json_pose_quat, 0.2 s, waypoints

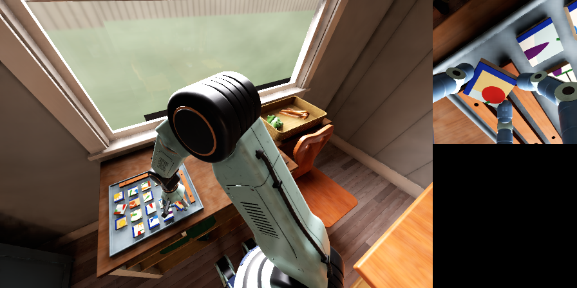R 361 200 60, -1 1 -100, 89 46 0, 45, tips 0 -45 147, 19 12 146, -20 12 146. Base. Camera 45 171 717, 61 -33 -72, -48 -88 0
{"arm": {"position": [0.361, 0.200, 0.060], "rotation": [0.005, -0.520, -0.854, -0.002], "gripper": 0.045, "thumb": [0.000, -0.045, 0.147], "index": [0.019, 0.012, 0.146], "middle": [-0.020, 0.012, 0.146]}, "base": [0.000, 0.000, 0.000]}

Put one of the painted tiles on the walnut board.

{"arm": {"position": [0.359, 0.134, 0.061], "rotation": [0.005, -0.467, -0.884, 0.003], "gripper": 0.030, "thumb": [0.000, -0.040, 0.146], "index": [0.019, 0.009, 0.146], "middle": [-0.021, 0.009, 0.146]}}
